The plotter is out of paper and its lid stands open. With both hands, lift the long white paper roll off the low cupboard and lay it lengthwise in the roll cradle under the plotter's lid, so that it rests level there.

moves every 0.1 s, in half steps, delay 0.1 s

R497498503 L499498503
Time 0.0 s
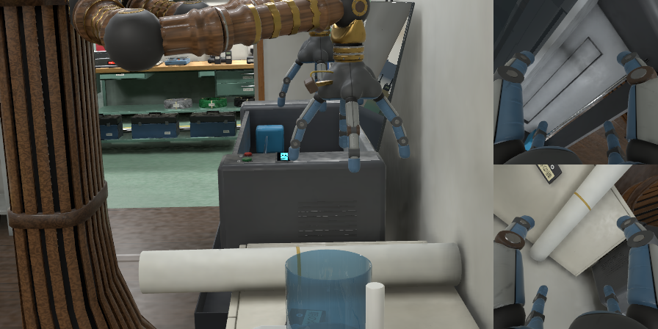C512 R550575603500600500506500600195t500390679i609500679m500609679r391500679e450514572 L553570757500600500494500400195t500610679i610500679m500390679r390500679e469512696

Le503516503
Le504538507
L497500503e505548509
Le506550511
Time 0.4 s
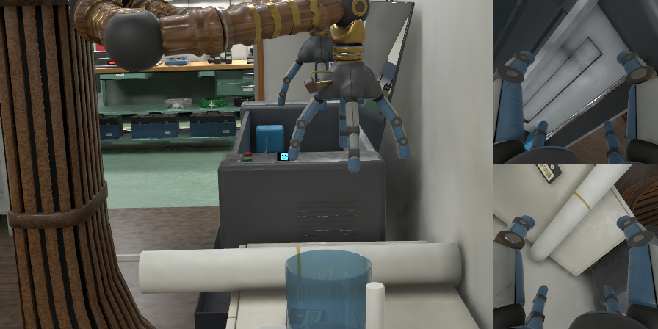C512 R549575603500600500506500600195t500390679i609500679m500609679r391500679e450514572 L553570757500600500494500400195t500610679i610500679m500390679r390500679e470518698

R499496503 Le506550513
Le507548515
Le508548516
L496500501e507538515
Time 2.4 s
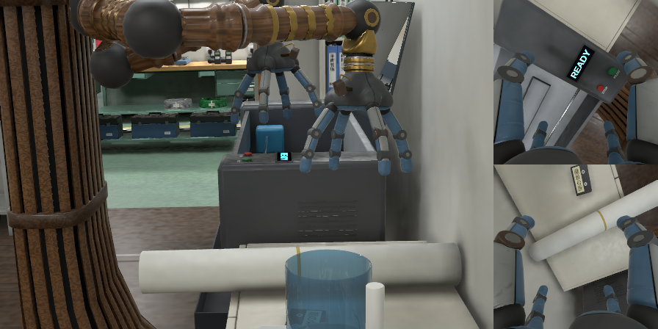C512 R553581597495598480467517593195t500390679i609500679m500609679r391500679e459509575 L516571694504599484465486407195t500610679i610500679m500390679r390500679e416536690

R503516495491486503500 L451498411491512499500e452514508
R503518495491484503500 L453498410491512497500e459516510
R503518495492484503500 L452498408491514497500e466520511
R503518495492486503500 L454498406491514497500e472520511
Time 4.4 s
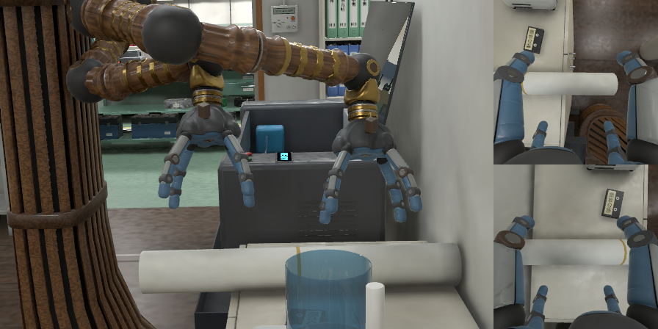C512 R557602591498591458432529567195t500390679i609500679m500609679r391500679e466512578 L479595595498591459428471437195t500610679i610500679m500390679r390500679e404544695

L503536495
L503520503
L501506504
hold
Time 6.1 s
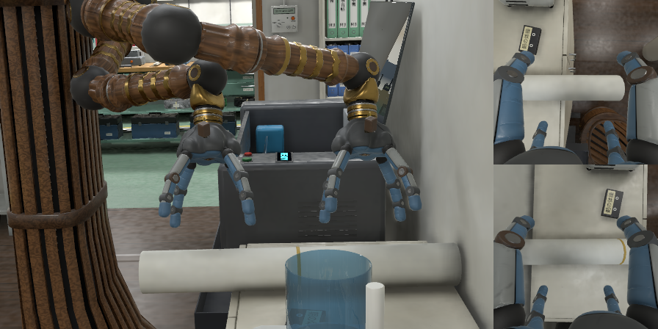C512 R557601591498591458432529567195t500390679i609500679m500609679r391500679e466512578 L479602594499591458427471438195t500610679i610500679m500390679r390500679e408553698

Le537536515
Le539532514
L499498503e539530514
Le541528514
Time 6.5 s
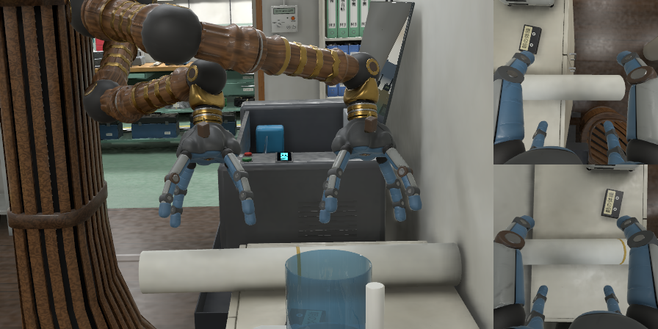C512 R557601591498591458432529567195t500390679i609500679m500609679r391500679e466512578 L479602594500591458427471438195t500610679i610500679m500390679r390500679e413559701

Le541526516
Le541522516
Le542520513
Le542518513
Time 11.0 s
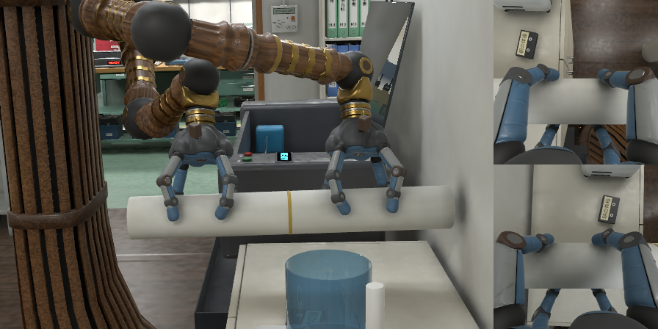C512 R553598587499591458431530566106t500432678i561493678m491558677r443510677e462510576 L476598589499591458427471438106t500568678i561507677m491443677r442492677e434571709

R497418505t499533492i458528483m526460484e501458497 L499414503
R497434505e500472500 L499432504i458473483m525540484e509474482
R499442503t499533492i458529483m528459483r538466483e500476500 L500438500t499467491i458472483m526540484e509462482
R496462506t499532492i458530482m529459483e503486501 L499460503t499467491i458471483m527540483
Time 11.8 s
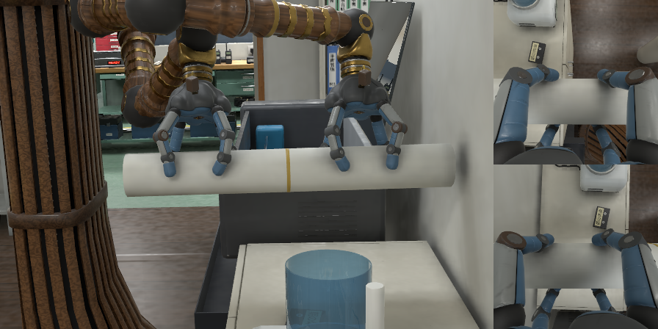C512 R553579587499591458431530566106t500432678i561493678m491558677r443510677e460499575 L475580589499591458427471438106t500568678i561506677m491442677r442491677e434562704

hold
Lt499468491m532541481
R496488508500502500500 L499488511498502501500
R498486511500504500500t499532492 L501486521500504500500
R499484515499508498500 L501486535500508500500
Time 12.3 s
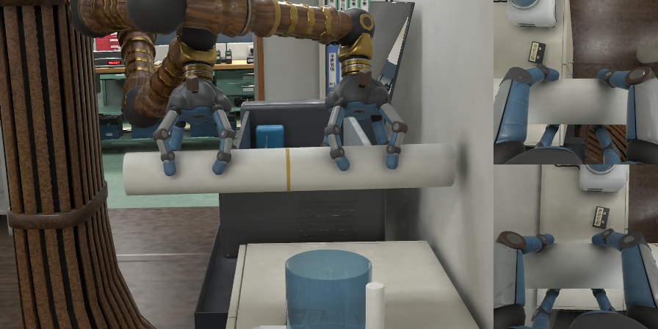C512 R553579587498591458431529567106t500432678i561493678m491558677r443510677e460499575 L475579590499591458427471438106t500568678i561506677m491442677r442491677e434562704

R499482522499512498500 L504482549498512501500
R498480530500514500500 L505480566498516501500
R497480535500516500500 L507478576500516500500
R498482530500514500500t499531492e520500510 L505480564501514502500t499468492
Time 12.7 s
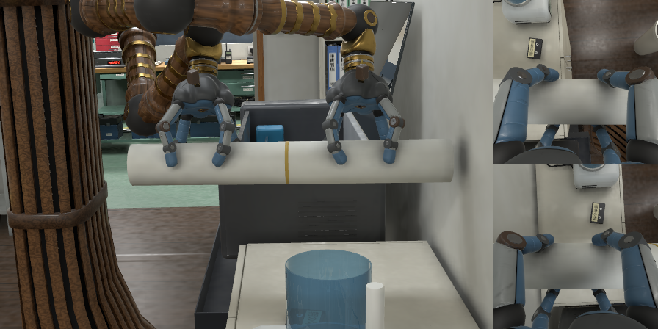C512 R553577592494591458438530573106t500432678i561493678m491558677r443510677e464499576 L476577602495591458421471446106t500568678i561506677m491442677r442491677e435568708

R498484524500510500500t499532492r539466483e513498508 L505484547501510502500
R496486518499508498500e513498506 L503486539500508500500
R494486521500508500500e513494506 L503488539500508500500t499468492r540533483e514510510
R497480522500508500500t499532492e513484508 L505480540498508501500t499468492e547514520
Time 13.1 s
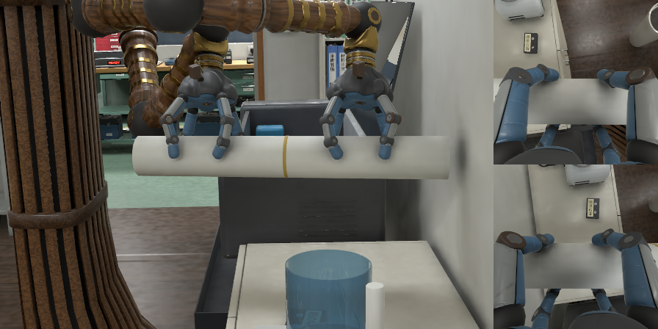C512 R553575596491590458445530578106t500432678i561493678m491558677r443510677e468497579 L477575613492591459417470452106t500568678i561506677m491442677r442491677e437574713

R498488524500508500500t499532492e513488508 L506484538500508500500t499468492e583520533
R498486520499506498500t499532492e511484507 L510480528498506501500t499468492e600510540
R496490520t499532492i459531483e508488506 L503490528499504503500t499468492m533542481r540532482e593508545
R494492519500504500500t499532492e508492506 L501494527500504500500t499468492r541532482e567504535
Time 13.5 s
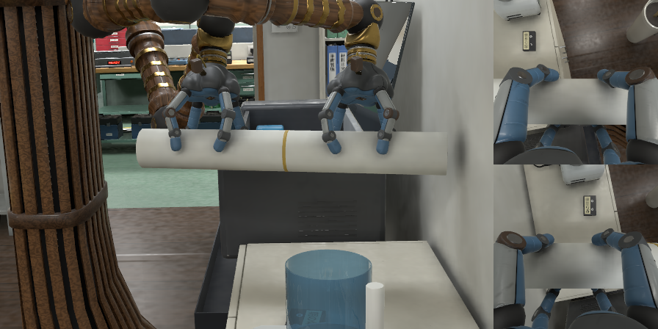C512 R554574600489590459447530579106t500432678i561493678m491558677r443510677e470494580 L478574620490591459416470455106t500568678i561506677m491442677r442491677e455578722

R495488516499506498500t499532492r540467482e508496506 L501492527500504500500t499468492e544502523
R495488516t499532492e508500504 L502488525498504501500t499468492e536500520
R496488518500504500500t499532492e510500505 L502488525500504500500t499468491i459470483e539498521
R496490520t499532492e511496507 L503488527501504502500t499468492e541496522
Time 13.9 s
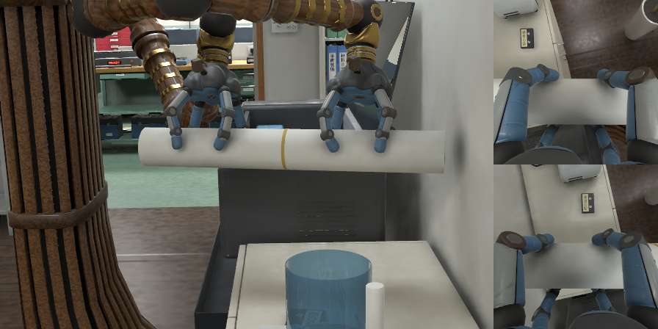C512 R553574603488591459450530581106t500432678i561493678m491558677r443510677e472493581 L478574624489591460414471458106t500568678i561506677m491442677r442491677e463580728

R498490520499504498500t498532492e511490507 L504490526t499468492e539498521
R496488520t498532492i460531483e511486509 L503490528498504501500t498468492e537498523
R496488531500506500500t498532491e520480514 L505488545500508500500t498468491e551500540
R496490546500510500500t498531492e527484518 L507488565501508502500t498468492r542532482e567500555
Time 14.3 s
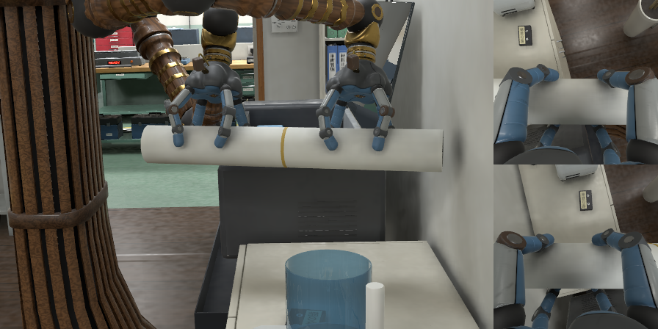C512 R553574606487591459452530582106t500432678i561493678m491558677r443510677e473491582 L479574630488591460413471460106t500568678i561506677m491442677r442491677e468581732

R498490556500510500500t498532492e527498518 L511490576501510502500t498468492e571500567
R498490558501510497500t498532492e527500518 L513490582500512500500t498468491e570496571
R496490556501512497500t498532491e527480523 L512490587502514499500t498468492i460470484e569494574
R494492557504514499500t498532491e530476526 L514490590503514501500t498468491r542532481e570490578
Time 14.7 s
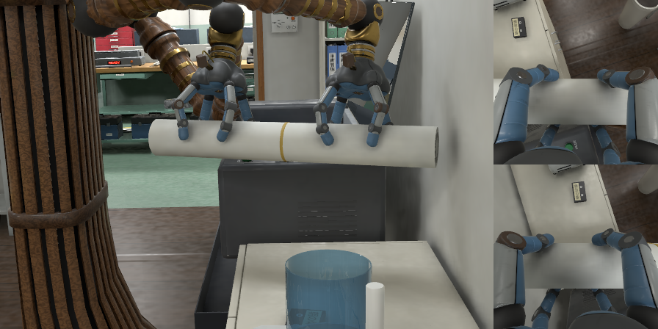C512 R553574619484591461459530586106t500432678i561493678m491558677r443510677e481487588 L481574649485591462410472468106t500568678i561506677m491442678r442491677e485582751

R494490559506516498500t498532492e527492523 L515490596504516501500t498468492e570484584
R496490563505518496500t498532492e525508519 L519490601506518498500t498468491e567478587
R496490563505518496500t498532492e523512518 L524490604506518498500t498468491e565474592
R496492565507518496500t498532491e522514516 L527490605508520497500t498468491e567466598
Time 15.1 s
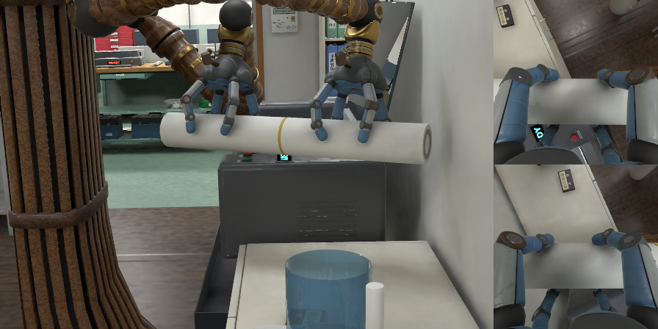C512 R553574631481592467471527592106t500432678i561493678m491558677r443510677e486486592 L485574670482593467406474478106t500568678i561506678m491442678r442491677e499579771

R496492563507520496500t498532492e520514514 L529490604508520497500t498468491e569454604
R496492563508520493500t498532492e518514515 L531490604508520497500t498468492e569442610
R498492562508520493500t498532491e517514513 L534490602509520495500t500469493i458494486m509542484r542509484e565430613
R498490562508520493500t498532491e517514513 L536488600509520495500e560418617
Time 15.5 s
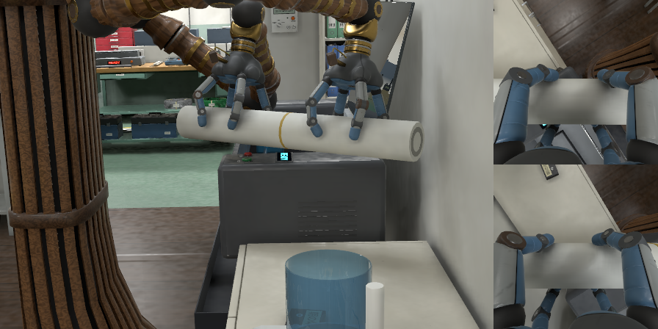C512 R553574645480595475486523596106t500432678i561493678m491558677r443510677e489489595 L492574693481595475403479491106t500568678i561507678m491442678r442491677e512568795

R496490563508522493500t498532492e515512512 L538488601509522495500e555404619
R496492563508522491500t498532492e515512512 L538490601508522493500i461491487m511542484r543510484e545396622
R496492563508520491500t498532492e515512512 L538490599508522493500i463488487r543512484e534388619
R496490563508520491500t498532492e515512514 L539490599508524493500e524378614
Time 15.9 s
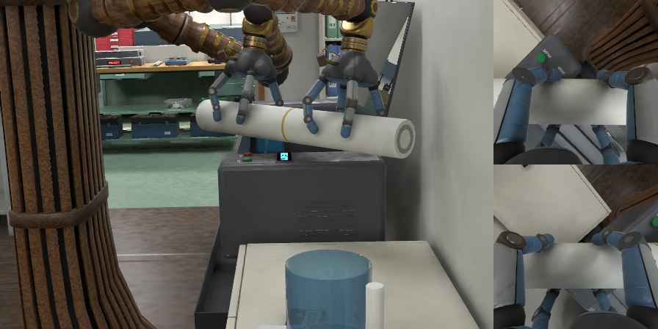C512 R553574658482597484503517599106t500432678i561493678m491558677r443510677e491491597 L500574715483597484402483505104t500567678i557510677m489443677r442489677e521547822

R496490563508522491500t498531492e515510514 L543488597508524491500e512372612
R496492563508522491500t498531492e516510516 L543490597508522491500e497388598
R496490565507520489500t498531492e518510517 L545490597508522491500i463486487m513542484r543513484e482432584
R494490565505520490500t498532492e519508519 L547490596507524489500e471466577
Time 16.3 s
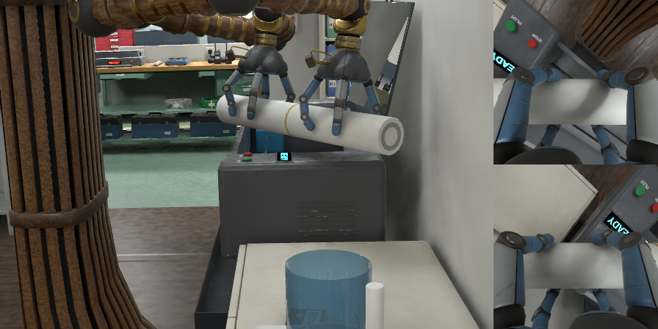C512 R553574670487599491518511598106t500432678i561493678m491558677r443510677e493493598 L509574734487599491402489519104t500567678i558510677m489443677r442489677e522528840

R495490567505522490500t498531492e520506521 L546490594507524489500e467476572
R494492570505522490500t498531492e522520522 L546490594507522489500i463484487r543514484e466454575
R494492571505520490500t498532492 L548490593507522489500e464432575
R494490571505520490500t498532492 L548490593505522490500e457448572
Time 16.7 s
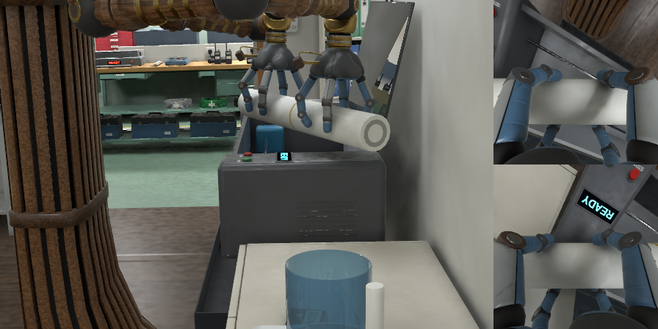C512 R553574685493600497535505593106t500432678i561493678m491558677r443510677e497496601 L520574756493600497406495535104t500567678i558510677m489443677r442489677e514520858

R494490571502520489500t498531492 L550490591504522488500t500470492i463483486r543515483e452476565
R494492576502520489500t498531492 L550492591504522488500e450482563
R493492578503520491500t498531492 L550492591503522491500e448486558
R493490578501520491500t498531492 L550490591503522491500i463481486r543516483e446490554
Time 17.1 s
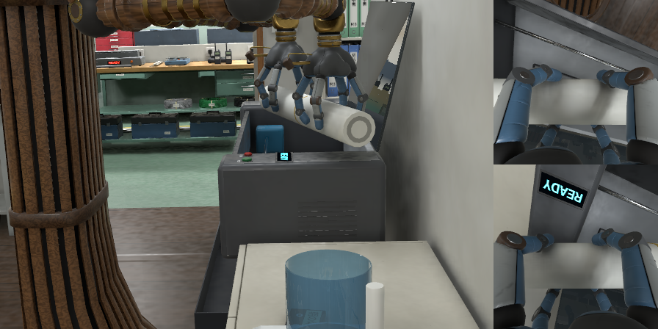C512 R552574704501600501552499585106t500432678i561493678m491558677r443510677e504497610 L533574779501600500414501552104t500567678i558510677m489443677r442490677e499513877

R493490580501520491500t498532492 L550490591503522491500e447490549
R495492584502520493500t498531492 L550490591501520491500e446494546
R495490586500518494500t498531492 L548488592502520493500e448494541
R496490590500516494500t498532492 L546490592502518493500i463480486m514541484r543517483e454492532
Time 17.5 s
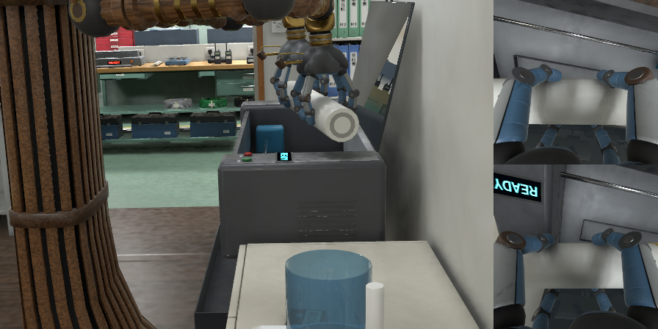C512 R552574720506600501563495577106t500432678i561493678m492558677r443510677e510497620 L544574797506600500422505563104t500566678i558509677m489443677r442490677e489512886

R497492592501516496500t498532492 L543490591501516496500e454492532
R498492589499514498500t498531492 L536490589501514497500i463479486r543518483e458498527
R499492585499510498500t498531492 L531490585501512497500e465500520
R500498580499508498500t498531492 L524496578501508497500i463478486r543519483e470500517
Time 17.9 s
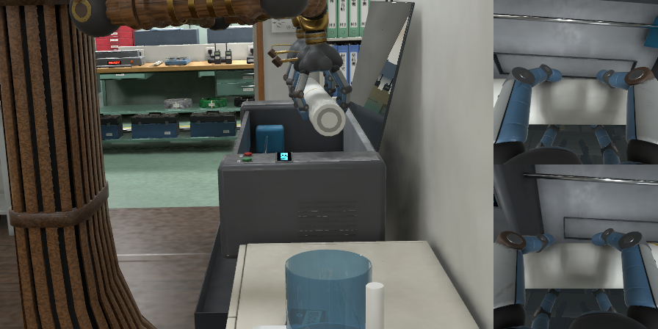C512 R552574743508600500573494569106t500432678i561493678m491558677r443510677e521497642 L554575821508600499431506573104t500567678i558509677m489443677r442490677e475511895

R500506576499506498500t498531492 L519504574501506497500e468504517
R501516573t498532492 L515514571501504497500e471508514
R502528569t498532492 L510526568501502497500i463477486m515542484e475522508
R502540563500500500500t498532492 L506538561e473542507
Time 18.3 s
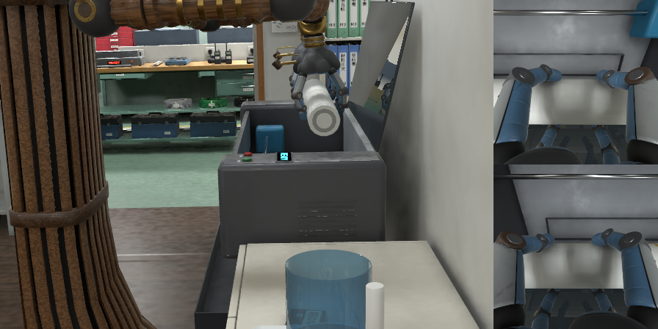C512 R554580760508600499575494566106t500432678i561493678m491558677r443510677e525500659 L558580838508600499434506575104t500567678i558509677m489443677r442490677e467514899

R501548552t498531492 L505546551i463476486r543520483
R499550536t498531492m532459482 L502548537
R498544520t498531492 L498542520i463475486
R496532508t498531492 L498530507
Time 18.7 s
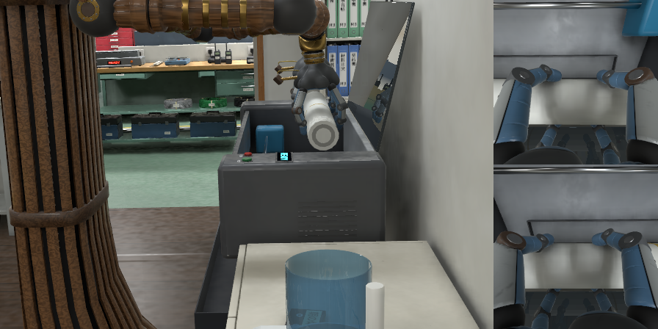C512 R555593770508600500575494566106t500432678i561493678m491558677r443510677e526508668 L559593847508600499434506575104t500567678i558509677m489443677r442490677e462523900

R496518499t498531492 L497516499t499470492i463474485r543521482
R495506497t498531492 L497504497
Rt498531492
Rt498531492
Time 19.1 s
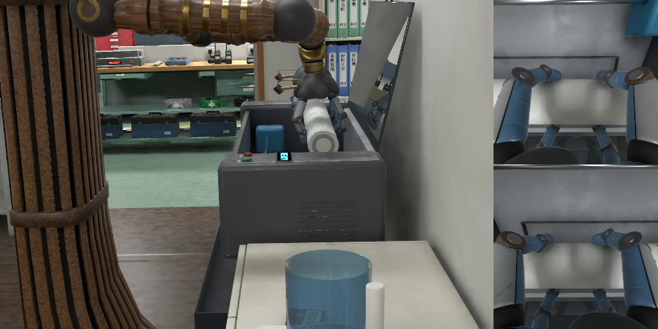C512 R554597770509600500575494566106t500432678i561493678m491558677r443510677e526511669 L559597848508600499434506575104t500566678i558509677m489443677r442490677e462525900

Rt498531492 Li463473485m516542484r543522483
Rt498531492
R497494497t498531492 L499494496
R497500497t498531492 L497500497i463472485r543523483
R497508497t498531492 L497508497
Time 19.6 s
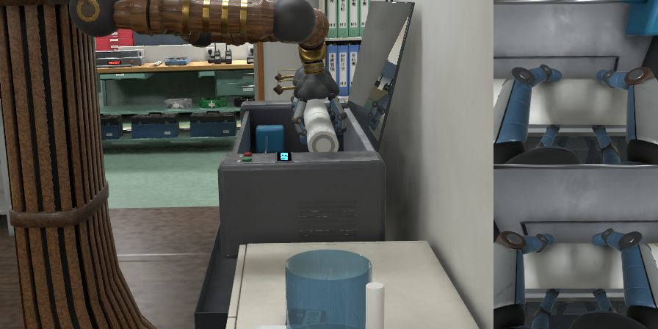C512 R555598770509600500575494566106t500432678i561493678m491558677r443510677e526512669 L559598848509600499434506575104t500567678i558509677m489443677r442490677e462526899

R495520497t498531492 L497520497e508514493
R497534497t498531492e498522513 L497534497t499470493i463471485r542524483e506516494
R496548495t498531492e499528515 L496548495e505528490
R496556495t498531492e497532516 L498556494e506534487
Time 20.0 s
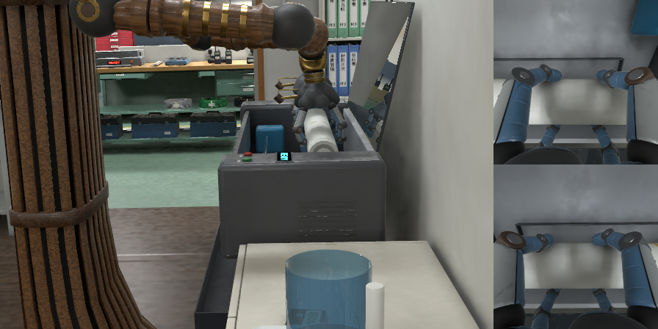C512 R555605770509600500575494566106t500432678i561493678m491558677r443510677e525515669 L559605847508600499434506575104t500567678i558509677m489443677r442490677e462528899

R496556495t498531492e495536516 L498558494t499470492i463470484m517542483e506534487
R495552497t498531492e495534516 L497550497e504532488
R495542497t498531492e497526516 L495540497t499471492i463469484r543525482e505526490
R495530497t498531492e497520516 L495530497e506518492
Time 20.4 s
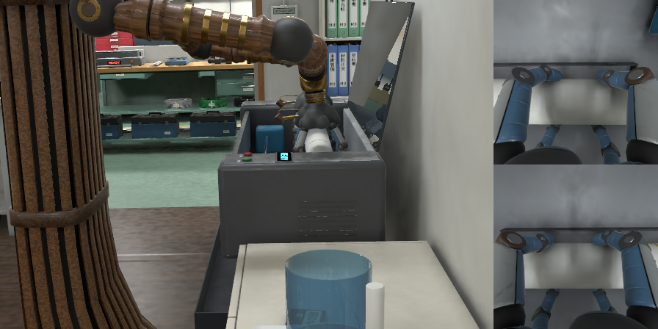C512 R555619770508600500575494566106t500432678i561493678m491558677r443510677e524523671 L560620847508600499435506575104t500567678i558509677m489443677r442490677e462536897

R495520497t498531492e496516514 L497520497e506516492
R495516497t498531492e498514513 L497514497t499471493i463468484m518542483r543526482e506514492
R495514497t498531492e498512513 L497514497e506510494
R497510497t498531492e499510515 L497510497
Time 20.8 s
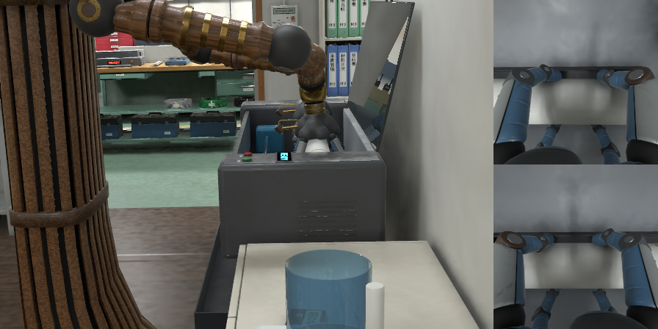C512 R555626769509600500575494566106t500432678i561493678m491558677r443510677e523527672 L559627847508600499435506575104t500567678i558509677m489443677r442490677e461540895

R497506499t498531492e499508515 L497506499
R497502499t498531492e500504513 L497500499
R495496497t498531492e501500510 L497494497
Rt498531492e501500510
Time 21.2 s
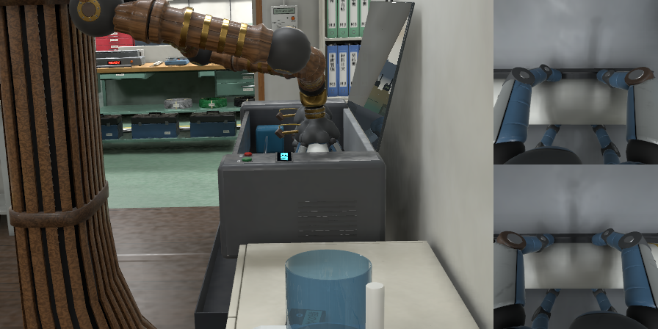C512 R555629769509600500575494566106t500432678i561493678m491558677r443510677e523528672 L559629847509600499434506575104t500567678i558509677m489443677r442490677e461541895

Rt498531492
Rt498531492
R497502497t499518497i476518494m513470491r529486491 L497500497t499483497i474486493m510525493r527514492
R497504497t500502500i498502500m502497500r502498500 Lt500498500i498498500m501503500r503502500
Rt500499500i501500500m500501500r499500500 Lt500501500i501500500m500499500r499500500
R497502497t500498500i501500500m501501500r499499500 Lt500502500i502499500m501499500r499501500
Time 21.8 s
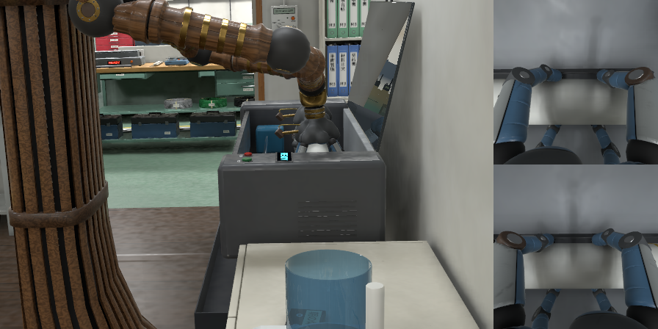C512 R555629769509600500575494566107t500431678i561493678m490559678r443511677e523528673 L559629847509600499434506575105t500567678i558510677m488442677r441490677e461541895

Rt500498500i502501500m502501500r499498500 L497498499t500502500i502499500m502499500r499501500
R497500497t500498500i503501500m502501500r498498500 L497496499500500500500t500502500i503499500m502498500r499502500
R497496497t500492500i511503501m505512501r488495501 L497494499t500508500i513496501m505488501r489505501
R497496499t500485501i516505501m505521501r478491501 L497494499t500513500i519493501m506479500r481505500
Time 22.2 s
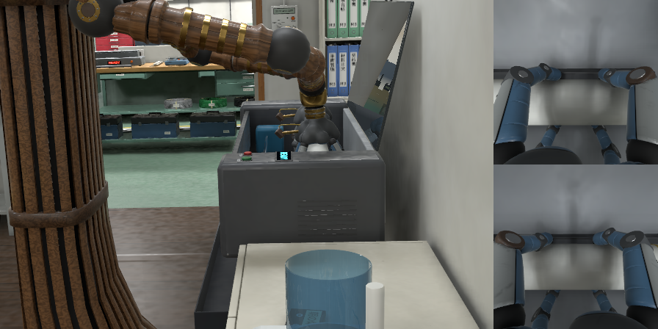C512 R555629769508600500575494566114t500428678i564493677m490562678r439511677e523529673 L559629847509600499434506575112t500571678i561510677m488439678r438490678e462541895

R497492499t500482500i523506500m509526500r475491500 L497490499t500516500i522492500m509477500r477509500
R497486499t500484500i520504500m506520500r480494500 L497484499t500516500i519495500m507480500r481506500
R497476499t500486500i517502500m504516500r483497500 L497476499t500516500i517497500m505483500r484504500
R499464496t500486500i515501500m501514500r484499500 L499464498t500515500i517499500m502484500r484501500
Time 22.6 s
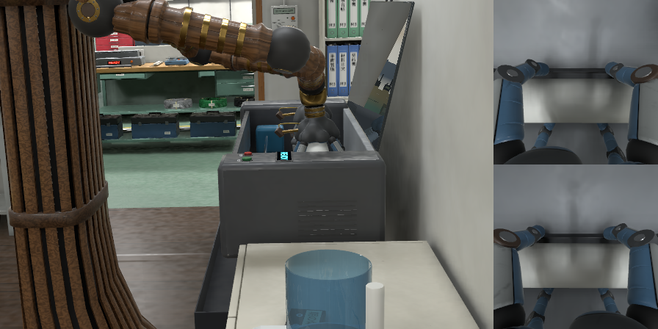C512 R554627769508600499575494566162t500407679i589499679m499589679r412501679e523527672 L559627847509600499434506575158t500591679i586501678m498413679r413499679e461540895

R499450496t500488501i516501500m500516500r483500500e506472500 L499450498t500516500i517499500m501483500r483501500
R497438499i514501500m500514500r486500500e507466502 L497438499i516499500m501485500r485501500
R496426499t500493500i509500500e506464500 L496426499t500504501
R493416498t500496499e506454494 L492414501t500502500i504500500
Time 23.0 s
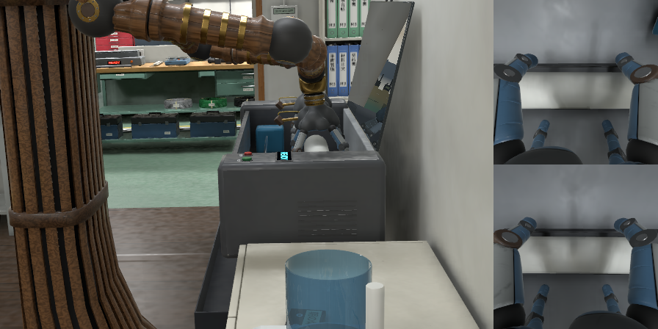C512 R554615769509600500574494566195t500393680i608500679m500609679r392500679e525520670 L559615847509600499434506575195t500609679i608500679m500392679r392500679e461533897

R487410498t500499499 L487410498t500501500
R478410499t500501500 L478410499e496454514
R477416501 L476416498e494456513
R479426501 L478426499e495462510
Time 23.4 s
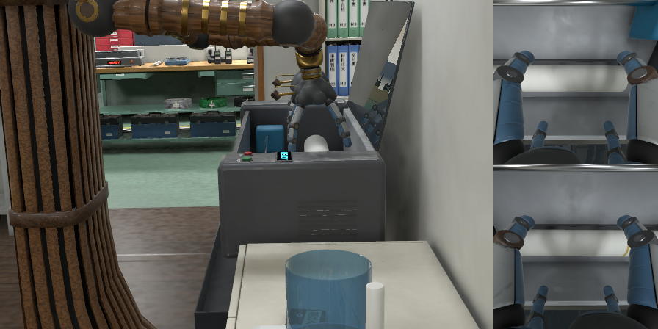C512 R552598769509600500575494566195t500390679i610500679m500610679r390500679e526512668 L557598847509600500434506575195t500610679i610500679m500390679r391500679e460526900

R483440499 L485438499
R489452499 L489450499
R493464498 L495462497
R497476497 L497476499
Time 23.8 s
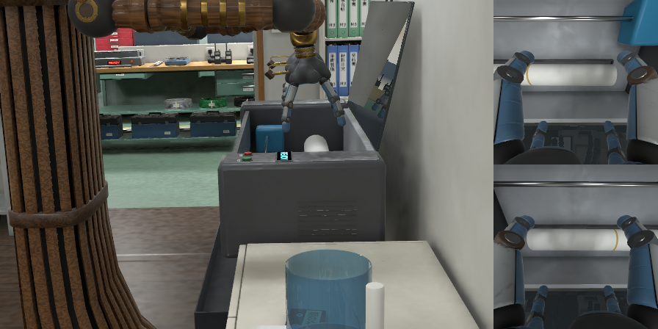C512 R548584770509600500575494566195t500390679i610500679m500610679r390500679e526504667 L553583847509600499434506575195t500610679i610500679m500390679r391500679e458518902

R497486497 L497486499
R497494499
hold
hold
